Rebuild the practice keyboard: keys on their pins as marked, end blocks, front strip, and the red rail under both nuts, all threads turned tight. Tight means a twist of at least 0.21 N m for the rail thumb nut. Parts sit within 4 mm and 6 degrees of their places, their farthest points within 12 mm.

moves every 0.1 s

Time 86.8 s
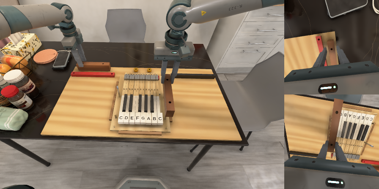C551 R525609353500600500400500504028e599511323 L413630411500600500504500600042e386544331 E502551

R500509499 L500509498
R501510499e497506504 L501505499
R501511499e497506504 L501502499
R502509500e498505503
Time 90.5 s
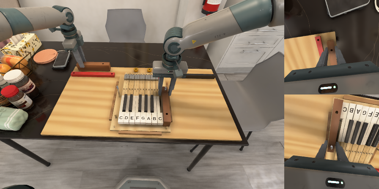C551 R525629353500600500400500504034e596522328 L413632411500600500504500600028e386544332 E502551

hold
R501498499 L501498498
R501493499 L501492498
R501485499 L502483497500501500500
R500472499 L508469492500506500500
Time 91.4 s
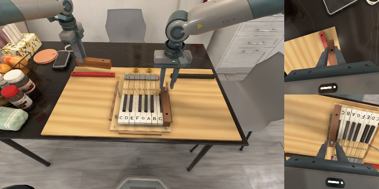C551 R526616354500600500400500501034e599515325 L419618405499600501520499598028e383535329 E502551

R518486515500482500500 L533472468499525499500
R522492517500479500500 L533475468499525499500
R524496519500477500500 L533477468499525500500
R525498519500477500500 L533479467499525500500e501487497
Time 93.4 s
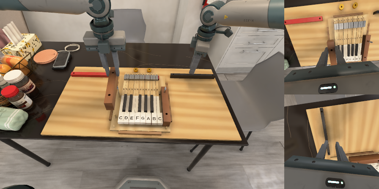C551 R564621386499600500473500404034e616534321 L469602357500600501600500500028e389522329 E502551

R520514516501480499500 L505518494
R516516513500484500500 L501511497
R512519509500488500500
R507518505
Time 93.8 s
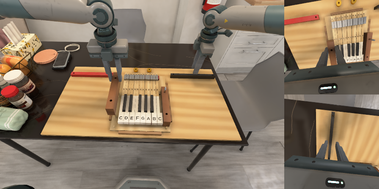C551 R570627391500600500493500400034e616539322 L470607355501600501600499497028e390525330 E502551

R503515502
R500509500501499500500
R500504499
hold
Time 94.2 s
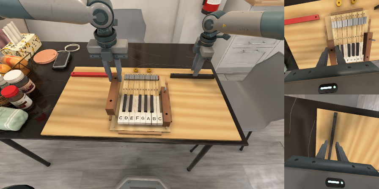C551 R571631392500600500495500400034e616541322 L470607355501600501600499497028e390525330 E502551

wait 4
R499499499
L499499499
R498498499
hold
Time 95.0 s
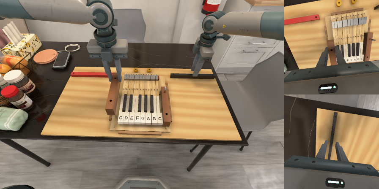C551 R570631392500600500495500400034e616541322 L470607355501600501600499497028e389525330 E502551

hold
R500499499
hold
L500499499
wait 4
R499501499500499500492 L500500499499501501500
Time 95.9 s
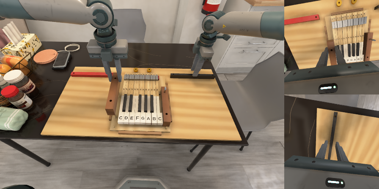C551 R570631392500600500495500400034e616541322 L470608355501600501600499497028e390525330 E502551

R499504500 L500501500
R499508500 L500503500
R500510500e494506505 L500505500
R500510499e495505504 L500507499
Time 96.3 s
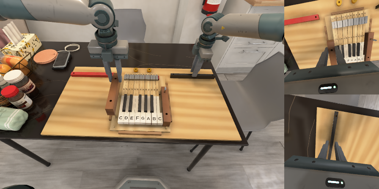C551 R570633392500600500496500400026e615542323 L470609356500600500600500496028e390526330 E502551

R500508499 L500509498
L500511499
L500511499
L501509500
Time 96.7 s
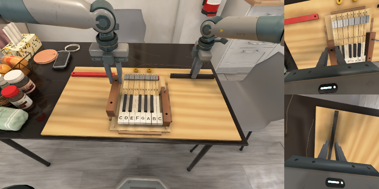C551 R570636392500600500496500400026e615543323 L470612356500600500600500496028e391527331 E502551

L502508501
hold
L501504500
L499502498
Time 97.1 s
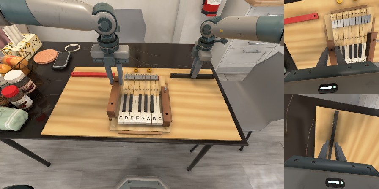C551 R570636392500600500496500400026e615543323 L470613356499600499600501496028e391528332 E502551

L497502497
L497502497
L498502497
L499506498
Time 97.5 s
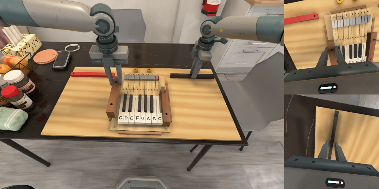C551 R570636392500600500496500400026e615543323 L470613356500600501600500496028e390529331 E502551

L500511499
L500516500
L500520500
L500522499e505512505
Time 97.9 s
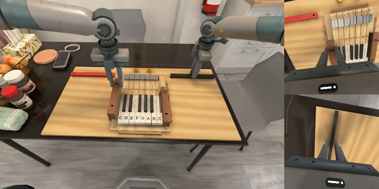C551 R570636392500600500496500400026e615543323 L470617356500600500600500496028e391531332 E502551

L500522499e506511505
L500522499
L500521499
L500521499
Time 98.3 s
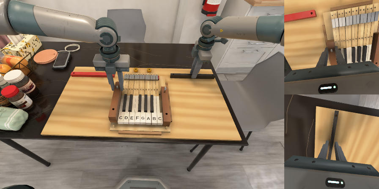C551 R570636392500600500496500400026e615543323 L470624356500600500600500496028e391534333 E502551

L499520499
L499519499
L500518499
L500515499
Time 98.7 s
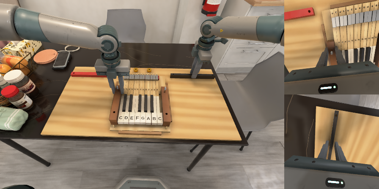C551 R570636392500600500496500400026e615543323 L470629356500600500600500496028e392537334 E502551

L500512499
hold
hold
L499506499
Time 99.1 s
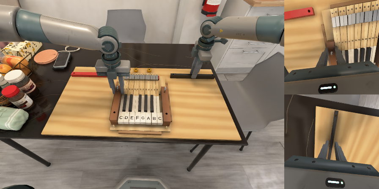C551 R570636392500600500496500400026e615543324 L470629356500600500600500496028e392538335 E502551

L499501499
L499499499
hold
L500499499
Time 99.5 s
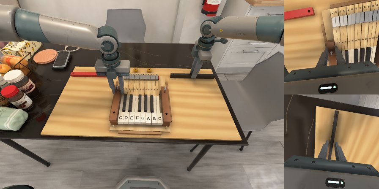C551 R570636392500600500496500400026e615543323 L470629356500600500600500496028e391537334 E502551

hold
hold
hold
R499499499500500500474 L500500499500500500510
L500500499500500500506
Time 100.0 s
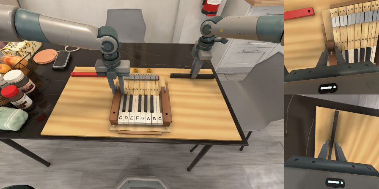C551 R570635392500600500496500400024e615543323 L470629356500600500600500496038e392537334 E502551

hold
hold
R500496499 L499495499
R500489499 L499488499
R497476496 L500476499e502486498
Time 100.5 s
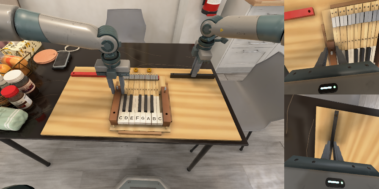C551 R570635392500600500496500400013e615542323 L470628355500600500600500496034e391537333 E502551

R491462490 L500464499e502478496
R483454480 L498459501501503500500
R473452470 L493464504500507500500
R465457461 L488473510500512500500
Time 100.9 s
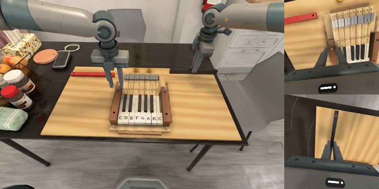C551 R565622387500600501496501400013e617535321 L469617356500600500600500493034e390530332 E502551

R459464455e497473495 L482482516500518500500
R456471452e494475497 L478489520500522500500
R454477449 L477494522500524500500
R453481448 L476497522500525500500
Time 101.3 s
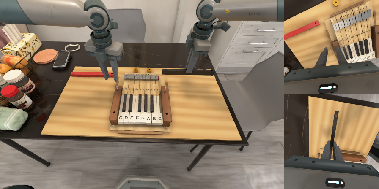C551 R552611373500600501496501400013e616526319 L464612362500600500596500471034e386529329 E502551

R452485447 L476499522500525500500
R451488446 L476500522500526500500
R451491446e475484509 L475502522500526501500
R451493446e472484510 L475503523501525501500
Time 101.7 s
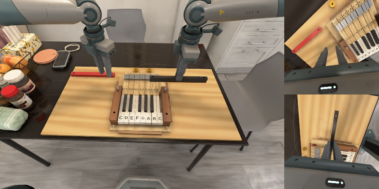C551 R536607356500600501496501400013e611520320 L456612370500600499584500445034e383532328 E502551

R451496446e468485512 L476504523501525500500
R451498446e464487513 L476504523501525500500
R452500446 L476504522500526500500
R452503446 L476505522500526500500
